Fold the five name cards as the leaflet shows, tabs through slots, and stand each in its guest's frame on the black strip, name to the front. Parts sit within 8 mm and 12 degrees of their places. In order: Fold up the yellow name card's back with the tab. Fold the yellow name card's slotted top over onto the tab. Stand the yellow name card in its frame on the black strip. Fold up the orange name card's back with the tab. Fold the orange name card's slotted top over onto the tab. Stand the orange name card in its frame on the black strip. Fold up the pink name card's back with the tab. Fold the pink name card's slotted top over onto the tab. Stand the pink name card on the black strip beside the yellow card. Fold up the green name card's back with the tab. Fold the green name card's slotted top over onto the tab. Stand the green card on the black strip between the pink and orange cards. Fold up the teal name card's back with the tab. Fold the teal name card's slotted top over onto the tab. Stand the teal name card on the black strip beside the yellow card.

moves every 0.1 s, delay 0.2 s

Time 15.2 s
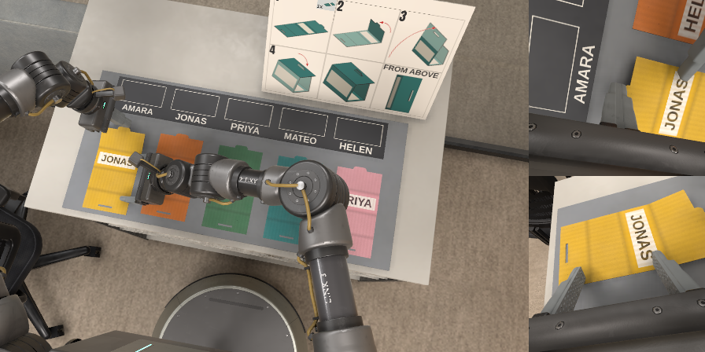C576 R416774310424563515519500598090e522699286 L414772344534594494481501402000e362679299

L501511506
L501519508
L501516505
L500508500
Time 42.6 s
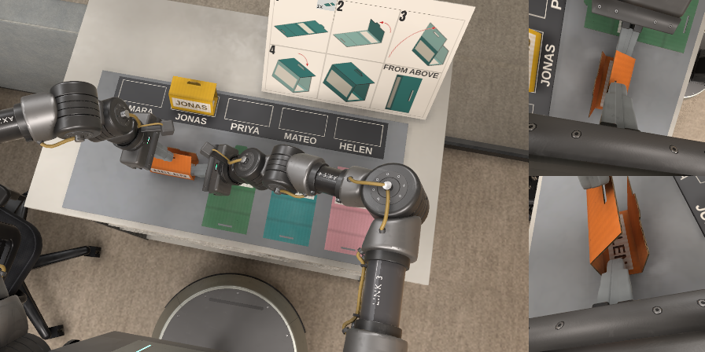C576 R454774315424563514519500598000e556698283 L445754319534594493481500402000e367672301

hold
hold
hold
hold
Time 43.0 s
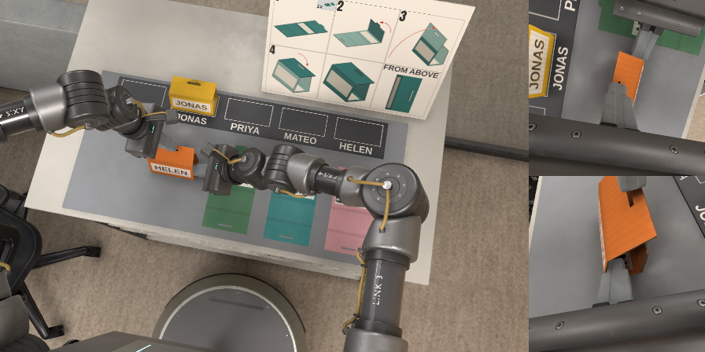C576 R454774315424563514519500598000e556698283 L446756324534594494481500402000e370672302

R501505500498498499500 L501504506
R501505499497497499500 L502508510500501500500
L503511511
R500505499500500499500 L502511509
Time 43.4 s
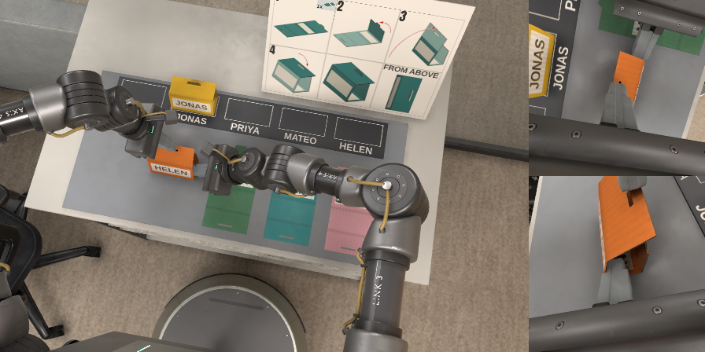C576 R454774315424563513518501598000e556698283 L446756325534594494481500402000e370673302

R500505499503504499500 L501508504
R500505499506508498500 L500505500
R500505498505507498500 L500504499
R501505498502503498500 L500506500
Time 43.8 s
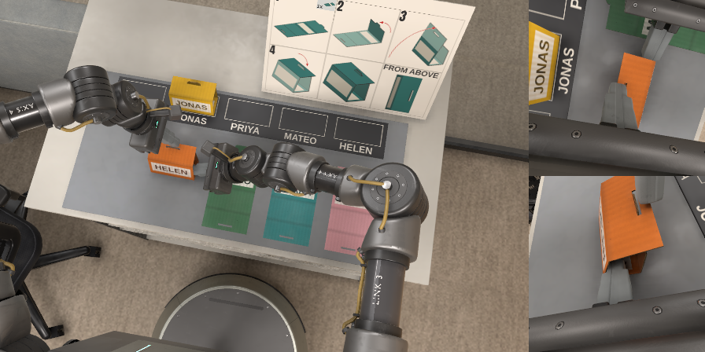C576 R454774315424563514518500598000e556698283 L447760328534594493480500402000e373675303

L500507501
L500507501
R500505499 L500505501
R500505499499499499500 L500504501
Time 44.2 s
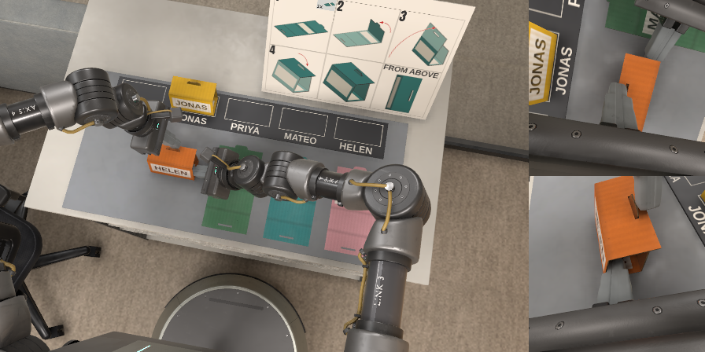C576 R454774315425563522524495597000e557698283 L447762328534594493480500402000e373676303

R500505499495494500500 L500495501
R500505499491490500500 L500486500
R501505500493492500500 L500486500
hold
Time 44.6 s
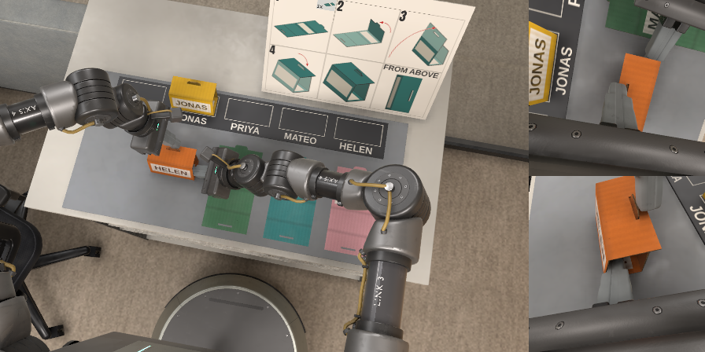C576 R454774315425563518521497598000e557698283 L447761328533594493480500402000e373676303

hold
R500505499499500499500
hold
hold
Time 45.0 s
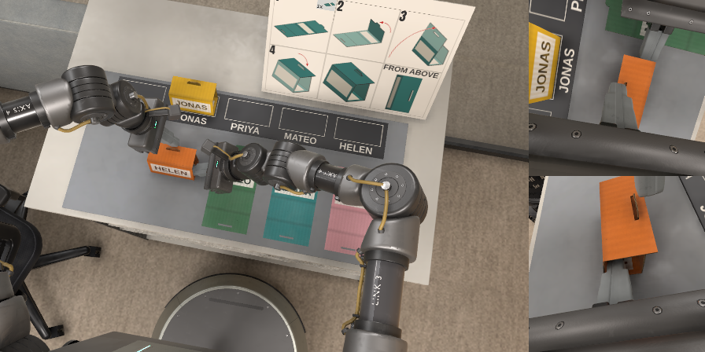C576 R454774315423563509514503599000e556698283 L447758328534594494481500402000e372674303

hold
R501505500 L500501501
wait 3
R502500499501503498500 L496496503
R506494498503506498500 L490493505
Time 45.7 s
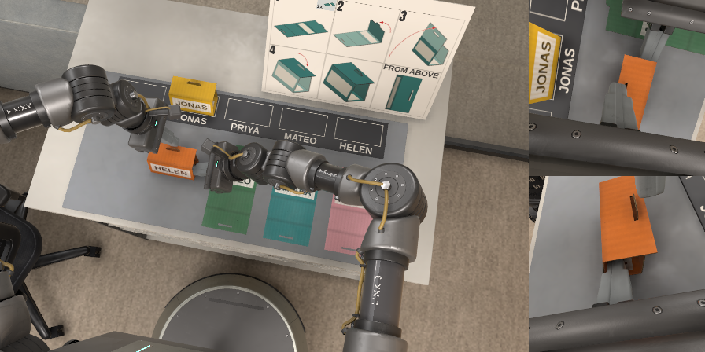C576 R454774315423563509514503599000e556698283 L447758328534594494480500402000e372674303

R514486496 L481493506
R522479495 L473495505
R517473500500500499500 L467496505
R508470505 L463498502499500498540
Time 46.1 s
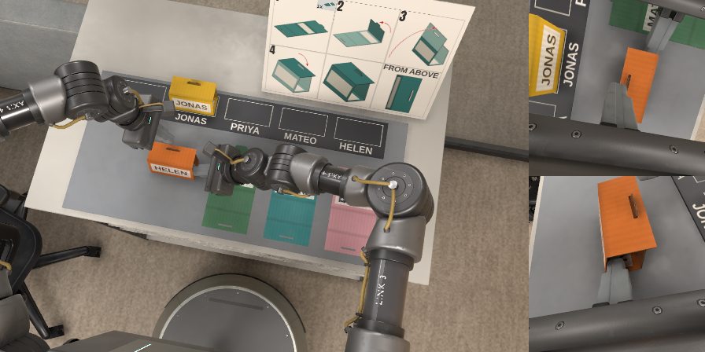C576 R456772314425564515519500598000e559696283 L443756329534594493480500402000e370673302

R501471509499500498500 L460501485497500486540
R498477510499500496540 L459502466494500473540
R489485510499500494540 L462502453492500465540
R479493508499500493540e468480509 L470501453493500465540
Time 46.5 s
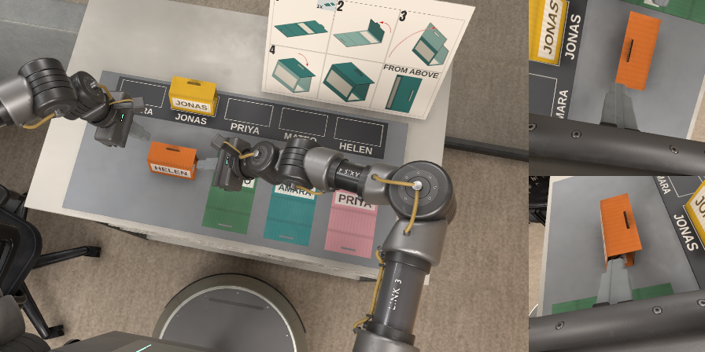C576 R461761316425565515520500598000e564686282 L429755329540591492480500402002e355674295

R469499509498500491540e453483511 L483500470495500477540e464520461
R464500510498500490540 L495499488498500490540e486505485
R467500508498500491540 L502499499500500497530
R475499506499500494540
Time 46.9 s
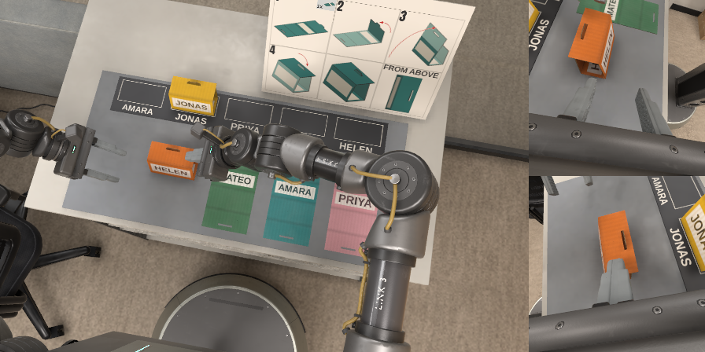C576 R453757319432572514520500598003e552679285 L416756312574566485481500402060e329687273

R485499502500500497540
R494499500500500499527
hold
hold
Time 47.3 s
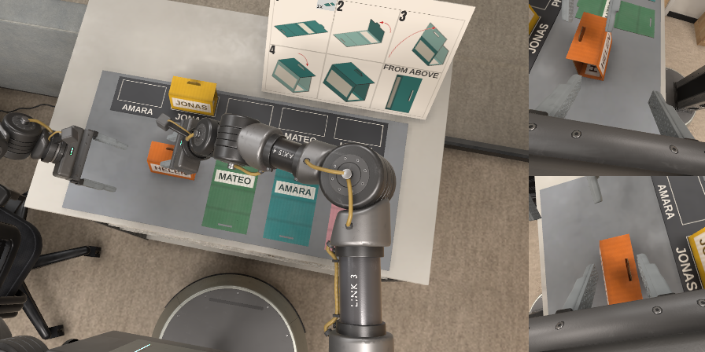C576 R442757322439578512519500598060e536676287 L417756312575564485481500402090e329687272

hold
R500507500 Le499502500
R500514500
R501518500
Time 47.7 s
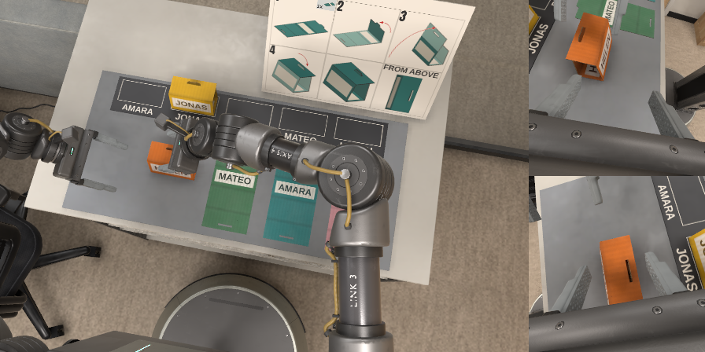C576 R442756322439579512520500598073e536675287 L417756312575564485481500402090e329687272

R501515500
R500510500
hold
R500500500
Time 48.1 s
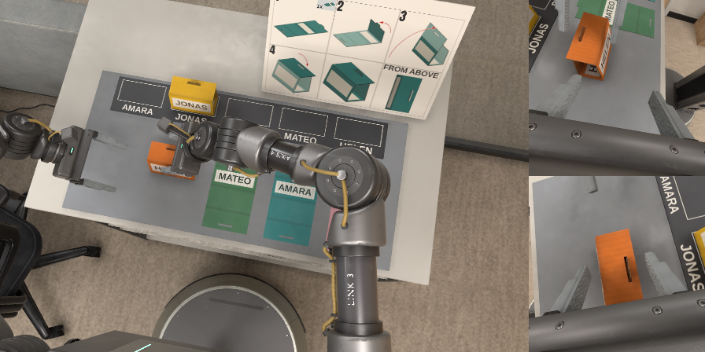C576 R443763322439579512519500598073e535680287 L417756312575564485481500402090e329687272

R501500499500500499474
hold
R500499500
hold
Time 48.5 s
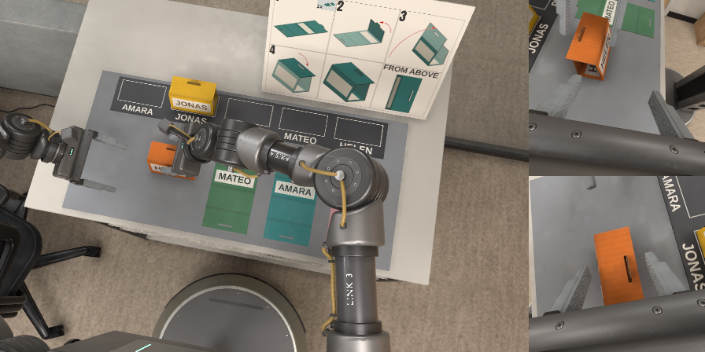C576 R442764322440579512520500598073e535681287 L417756312575564485481500402090e329687272

hold
hold
R500494500
R501488500 L501499499499501501500
R506488500 L505499498
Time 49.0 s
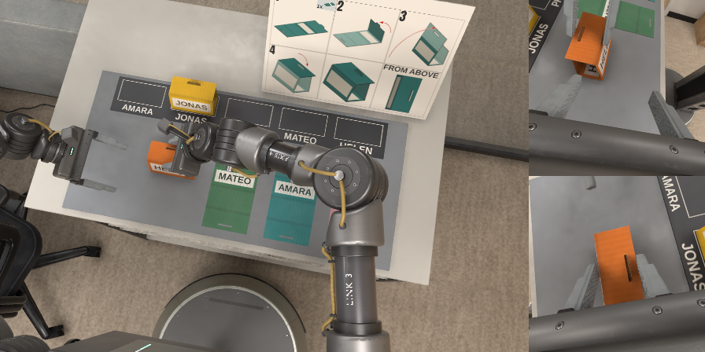C576 R442763322440579512520500598050e535681287 L417756312575564485481500402090e329687272

R512493501500500501500 L511500498500500500500
R523496504 L520500496
R534497506 L528500494
R544497508 L538500492
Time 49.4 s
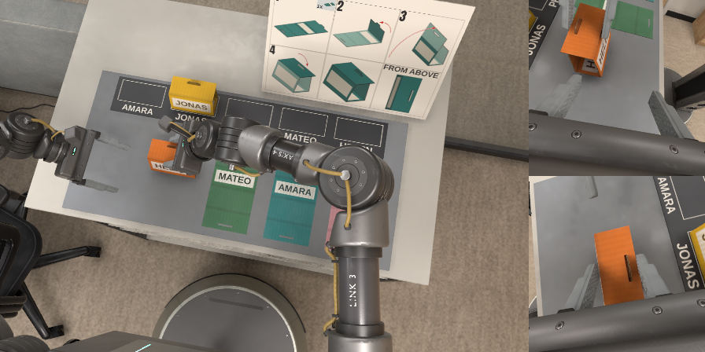C576 R445760322440579512520500598050e537678287 L419756311575564484480500402090e330687273

R550497508 L545500491
R557498510 L552499489
R560498511 L557500488
R560499511 L562500487
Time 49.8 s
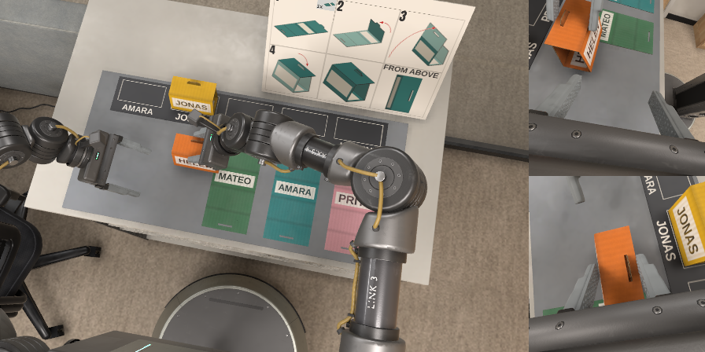C576 R461758325439578512520500598050e551676285 L433756308575564485480500402090e335689279

R560499510e535493486 L566500486e544507533
R559500510 L569500485e552505534
R555499510 L570499485
R554500510 L571499485
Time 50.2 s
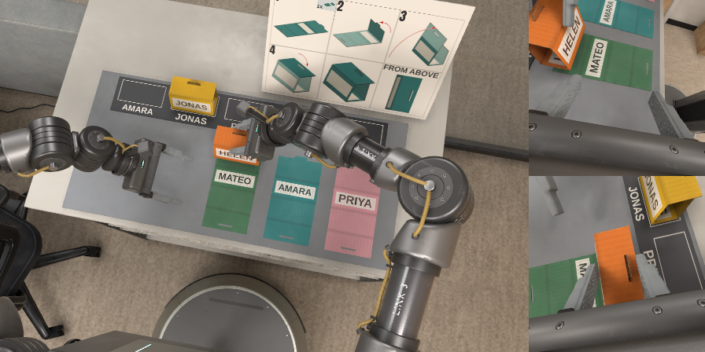C576 R485758330439579512520500598050e567674280 L458756304575564484480499402090e350693292

R553501509 L571500486
R556502510 L570500486
R559502510e521507488 L568500486
R561502510e518507489 L565499487
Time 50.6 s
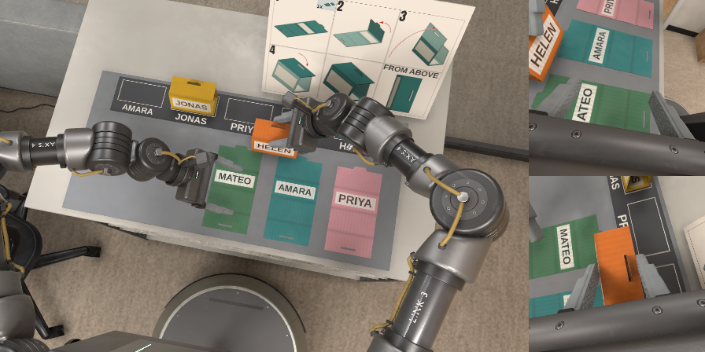C576 R508758334439578512519500598050e578674274 L487756298575564484480499402090e374696304

R560503510e514505491 L560500488
R557502510e509506494 L554500489
R553502510e507509497 L548500490
R546503508e503511499 L541500492
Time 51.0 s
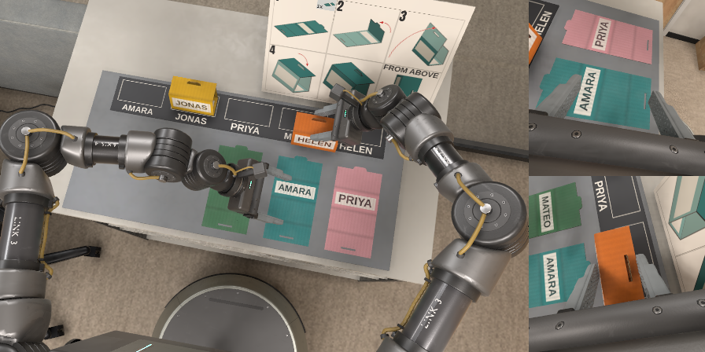C576 R532759338439578512519500598050e586676270 L514756292575564484480499402090e400698308

R539503507 L533501494
R528502505 L523500496
R518501503 L514499498
R508500501 L506499499
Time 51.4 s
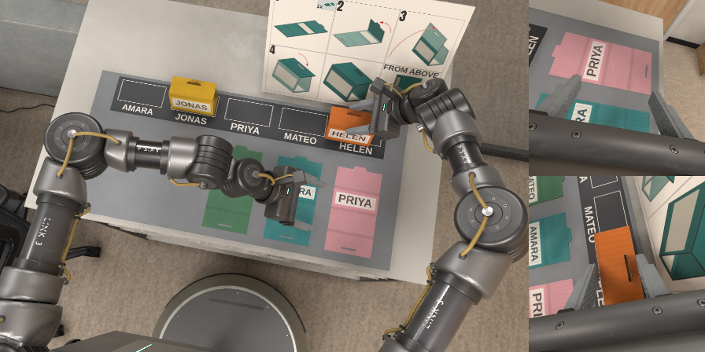C576 R552760342439578512520500598050e588680269 L531756289575564484480499402090e418699307

hold
hold
R500500500
hold
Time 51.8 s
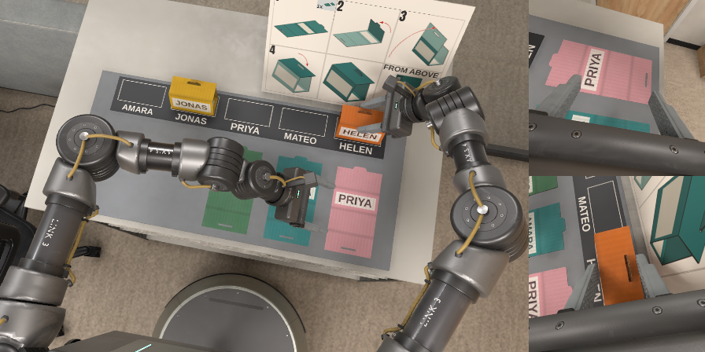C576 R556760343439578512519500598050e587681269 L535756288575564485480500402090e422699306

R500502501
R500504501
R499506501500499499500
R499506501
R499505501500500500518
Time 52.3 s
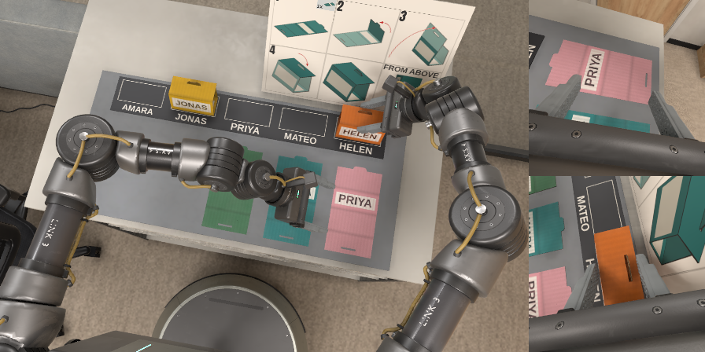C576 R557761343439579512520500598050e587681270 L535756288575564485480500402090e422699306

hold
hold
hold
hold
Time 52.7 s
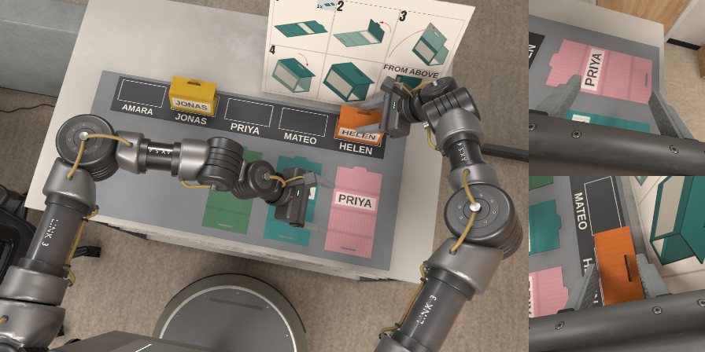C576 R556763344440579512519500598057e586683270 L535756288575564485480500402090e422699306

hold
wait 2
R500489500
R500479498
R501474492 L500502500
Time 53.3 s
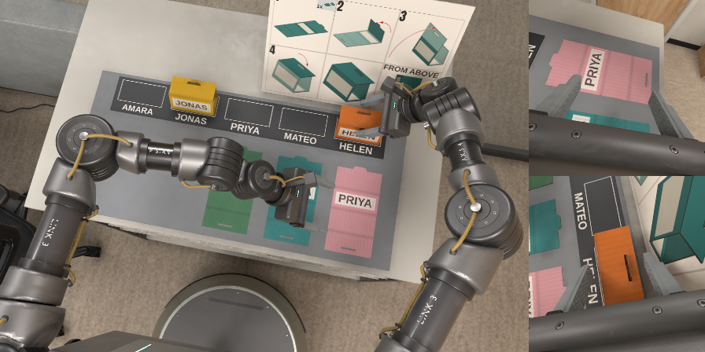C576 R556763344440579512519500598068e586683270 L535756288575564485480500402090e422699306

R503479484500500499460 L500504500
R506490472500500496460e523481478 L500508500
R507504460498500491460e526488475 L500511500
R509514450497500486500e526491473 L499513499
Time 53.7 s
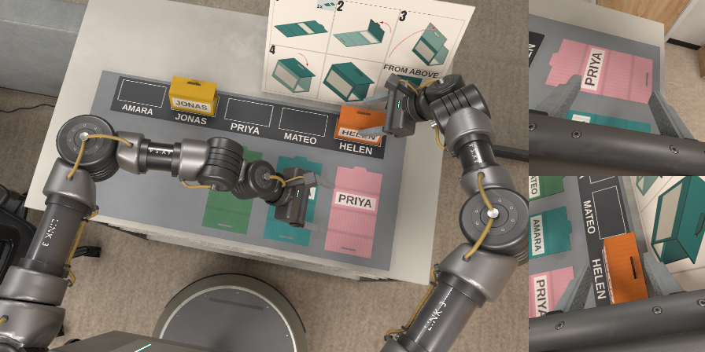C576 R557754341440579512519500598068e590675267 L535757288575564485480500402090e422700306

R510518447496500482460e523494475 L499512499
R508516454496500483461e517497481 L499510500
R506512465496500486500e509496489 L500506500
R504508481e502495496 L500504500
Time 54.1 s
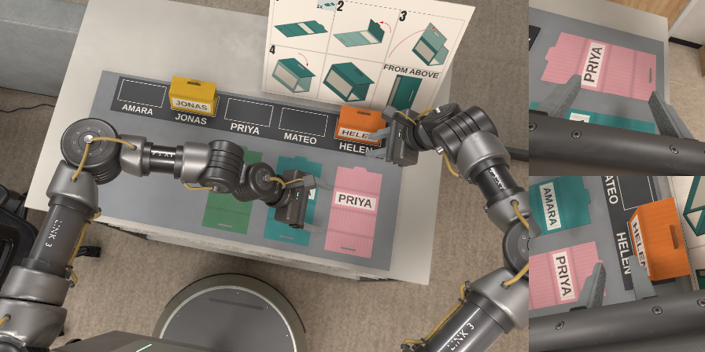C576 R561758322455589510520499598024e601671256 L535762288575564485480500402090e422703306

Re499497500
hold
hold
hold
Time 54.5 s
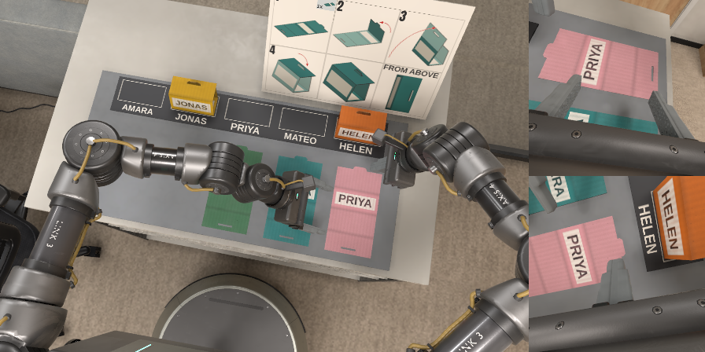C576 R563762313466594507520500598000e603670253 L535763288575564485480500402090e422705305

hold
hold
L500499500
L500499499
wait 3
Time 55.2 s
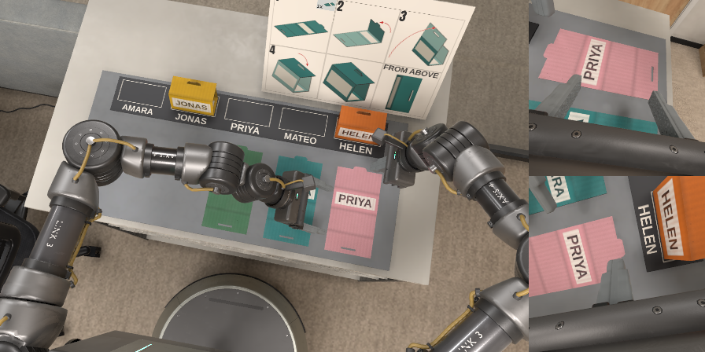C576 R562762313466594507520500598000e603670253 L535763288575564485480500402090e422704306

R494509508500500499500 L506507500
R489518516 L512514499
R486526521500499500500 L515521498
R489527520500499500500 L514522499
R493523512 L509519499
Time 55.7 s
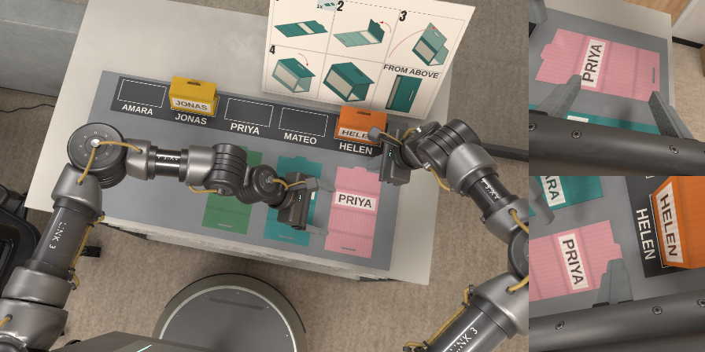C576 R560765316467594507520500598000e600672257 L537766288575564485480500402090e424706305

R497515503 L503513499
R499508498 L499509500
R499504498 L499507499
R499501497
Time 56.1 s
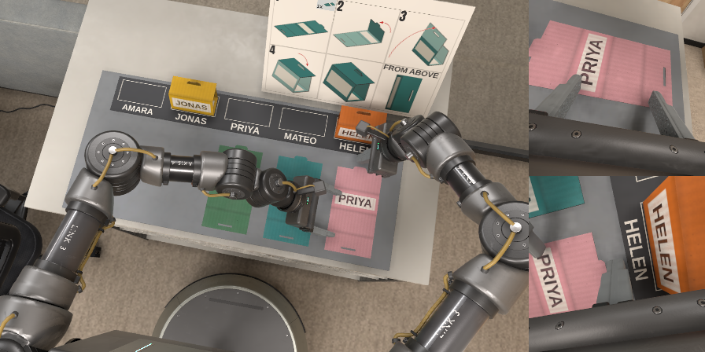C576 R557775321467594506519500598000e595678263 L541774288575564485480500402090e429711302

R499500495 L499506500
R500498496
R500496498
R500493497
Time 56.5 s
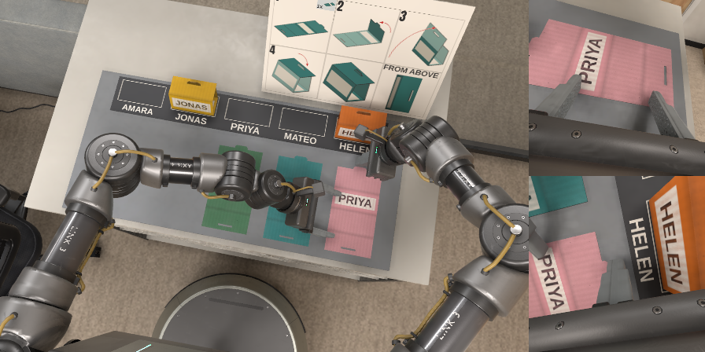C576 R557776320467594507519500598000e596679262 L541774288576563485480500402090e428713302

R500488496
R499484493
R499484492
R500497498
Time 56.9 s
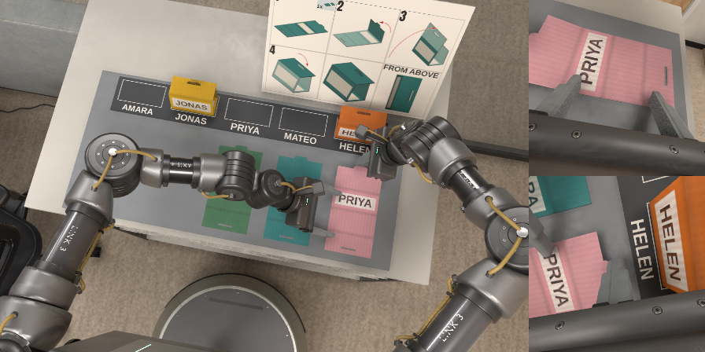C576 R557772319467594507519499598000e597677261 L541774288576563485480500402090e428713302

R502512506
R502519508
R502516505
R501508500
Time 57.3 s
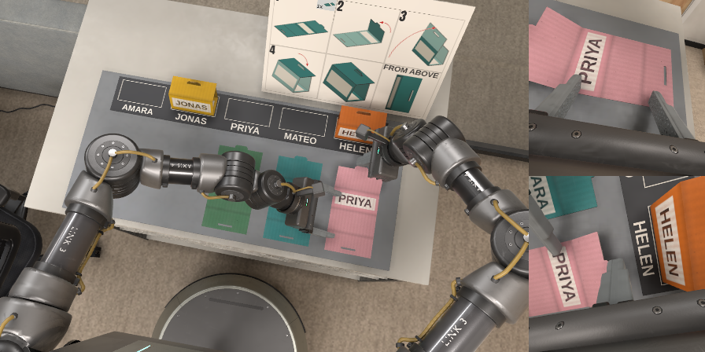C576 R556771319467594507519499598000e597676260 L541774287576563485480500402090e428713302

R500501496 L499505500500500502460
R499493495 L499505500500500502460
R499487494 L499505500500500502460
R498481489 L498505500500500502460
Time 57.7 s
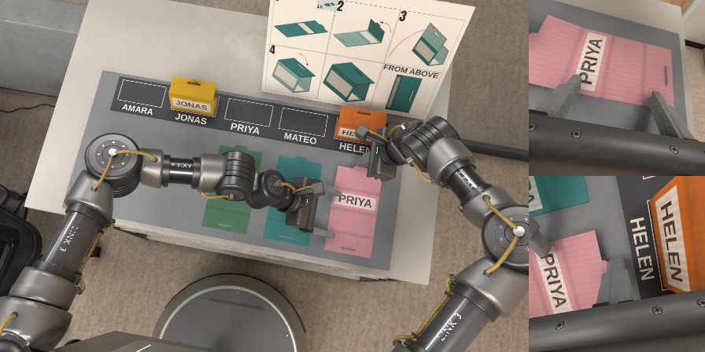C576 R557774319467594507519500598000e597679261 L541774288576563485480500402090e428713302

R496477484 L498505501500499501460
R495481477 L499505501500500501460
R494487472 L499505500500500501460
R493496468 L499505500500500502465
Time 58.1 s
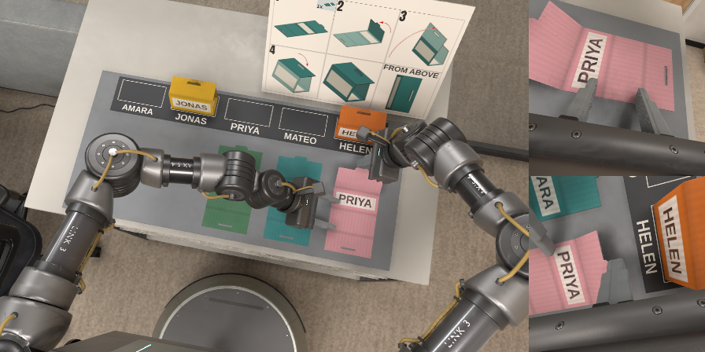C576 R556767316467594507519499598000e600674258 L541774288576563485481500402050e428712302

R494502468
R495509470
R495514474
R496519479
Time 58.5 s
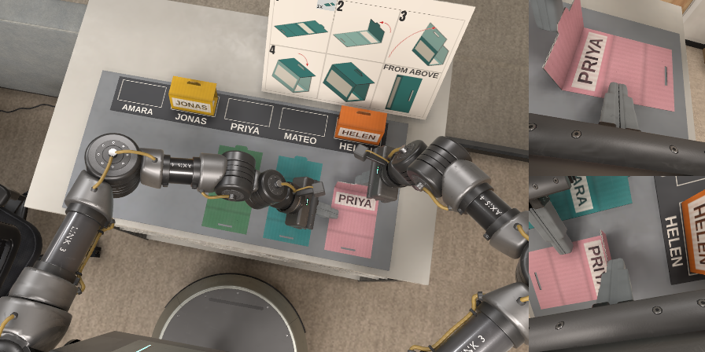C576 R554764304467594507519499598000e606672250 L541774288576564485481500402000e429713302

R497520485
R498518491e500507501
R499512496
R500501500
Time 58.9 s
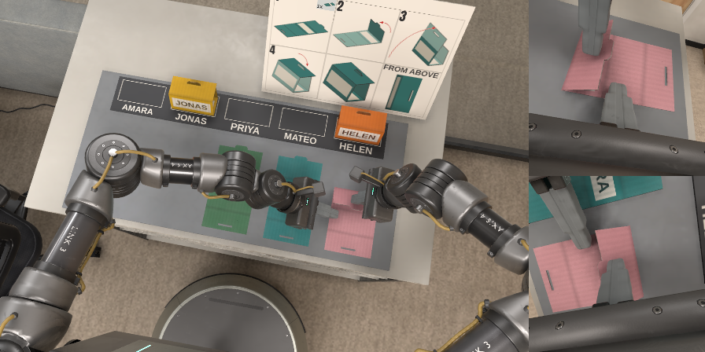C576 R552771295467594507519499598000e609676247 L541774288576564485481500402000e429712302

R501489502
R501476506
R501469507
R499470495 L499499501
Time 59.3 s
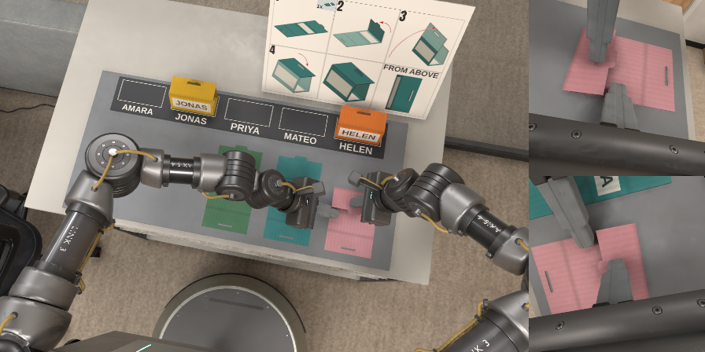C576 R552772294467594507519500598000e609676247 L541774288576564485481500402000e429712302

R496476478 L499494503
R493489463 L501491507
R491500455 L501492510
R490508450e512506479 L501495514
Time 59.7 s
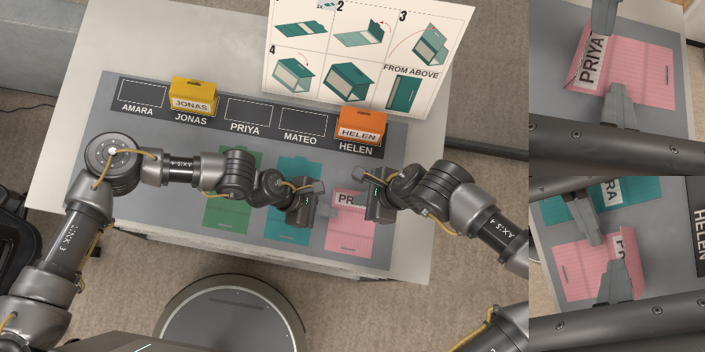C576 R552760292467594507519500598000e611670243 L541773288575564485481500402000e429711302

R489511450e512507480 L500497517
R491510458e509508484 L500498515
R494507470e505506490 L500498511
R497504484e504504494
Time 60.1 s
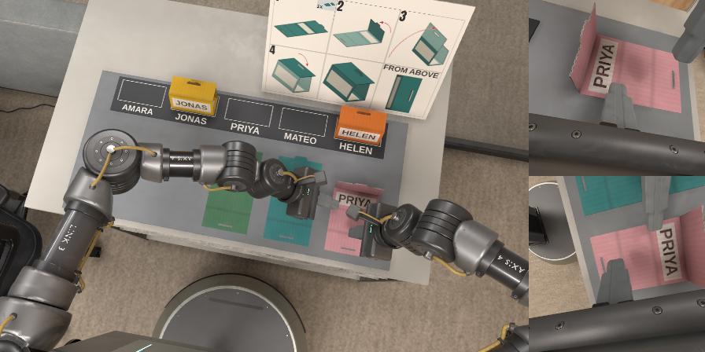C576 R548762272467594507519499598000e616672234 L541771294575565485481500402000e429709303

Re500502499
R499501500 L500501500
hold
hold
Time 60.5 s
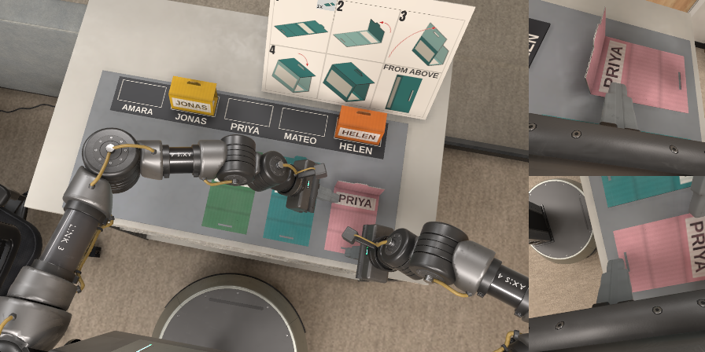C576 R546764264467594507519499598000e618674231 L541770296575565485481500402000e429708303

R499506497 L501502500
R498514493e502514500 L503505501
R498520491e503521499 L504508502
R499522492e502522499 L503509502
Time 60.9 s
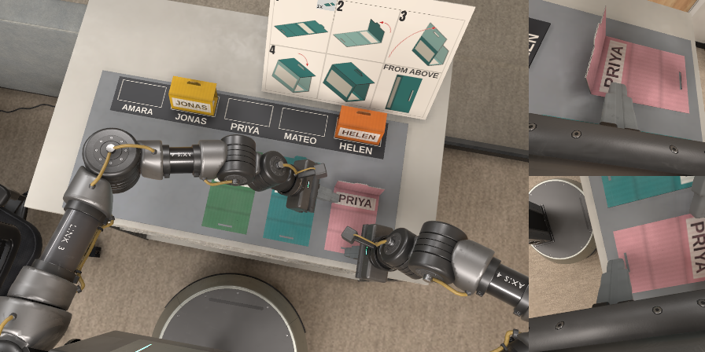C576 R546765264467594507519500598000e618674231 L541771297575565485481500402000e429708303

R499519496e501515501 L502509501
R499514499 L500508500
R500508501
R501505502 L498506500
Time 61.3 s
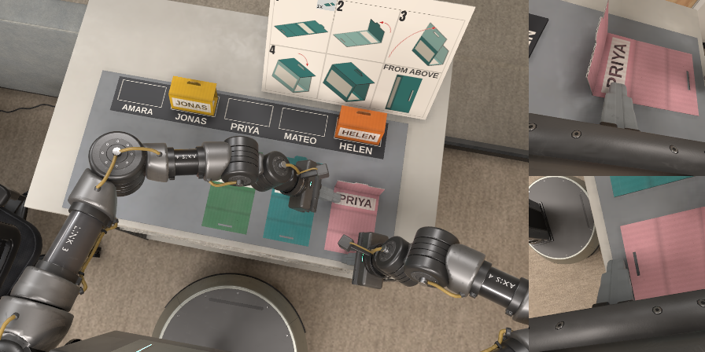C576 R546773261467594507519500598000e618682231 L543774297575564485481500402000e431710302

R501502504
R501501505
R501499504 L499506500500500501500
R500496503
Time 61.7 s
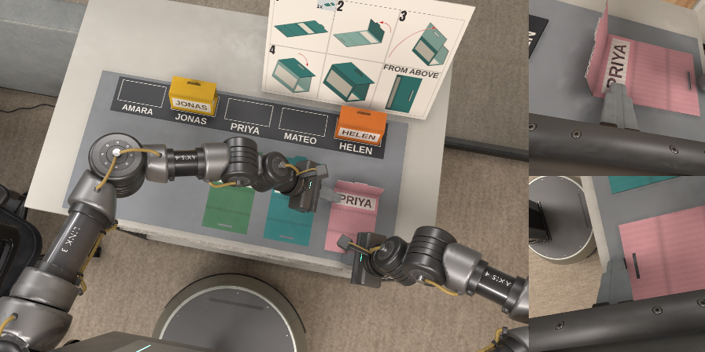C576 R546776262467594507519500598000e618683232 L543774297576564485481500402000e431711302

R500491503
R501487504
R501483505
R501479507
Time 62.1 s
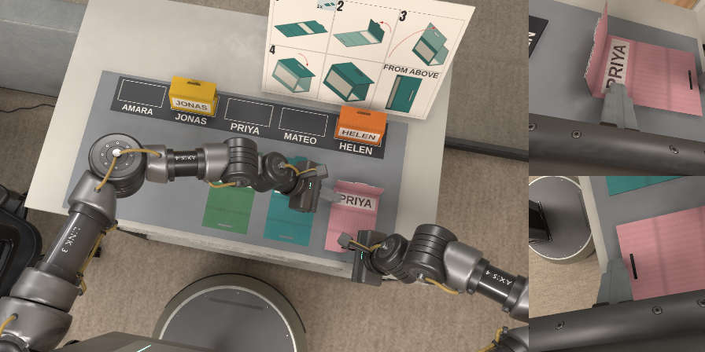C576 R546774263467594506519500598000e618682232 L543774297576563485480500402000e431711302

R502475511
R502477512
R500499502
R497523490e501512501
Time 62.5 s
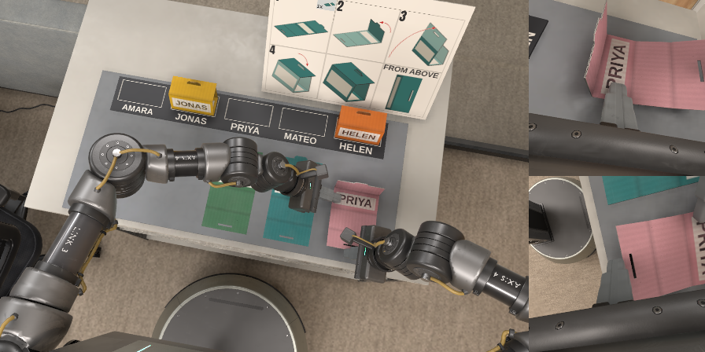C576 R546766265467594506519500598000e618677231 L543774297576563485480500402000e431711302

R497533488
R499527494
R500515500
R501504504
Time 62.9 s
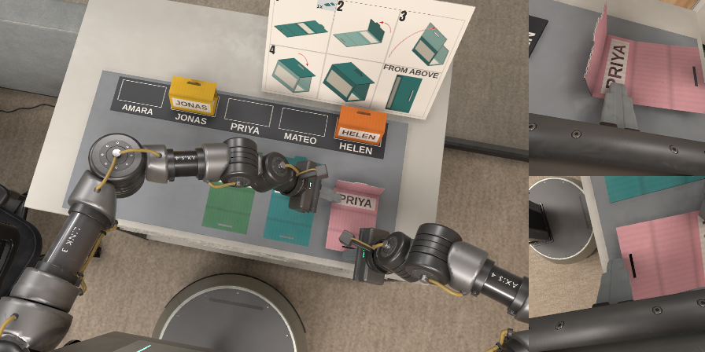C576 R546771263467594507519500598000e618680232 L543774297576563485480500402000e431711302

R502489506
R502477509
R503469515
R504467521
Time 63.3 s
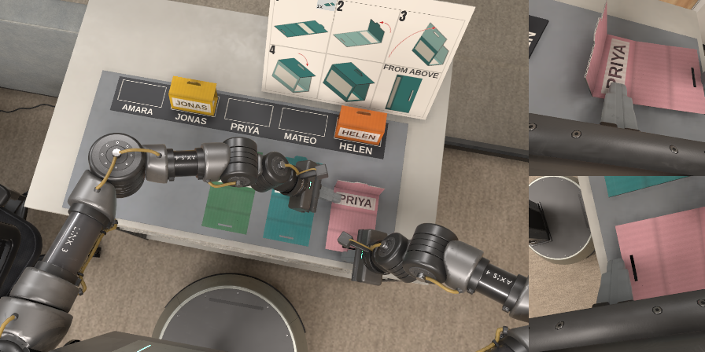C576 R546773263467594506519500598000e618682232 L543774297576563485481500402000e431711302

R505469527
R506473532e494479507
R508478539e492483512
R509483543e488485517
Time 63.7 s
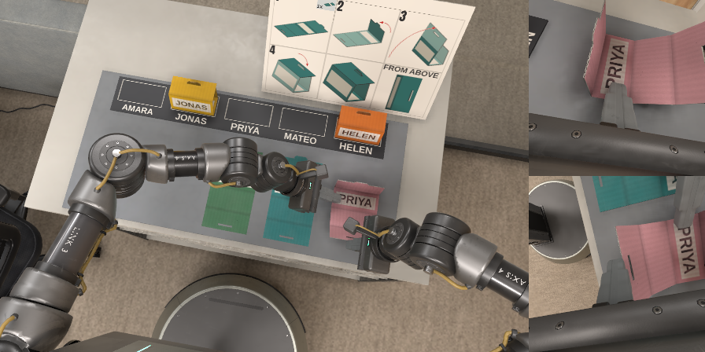C576 R547760270467594506519500598000e617674232 L543774297576563485480500402000e431711302

R509491542
R508496539
R508500536
R507503534
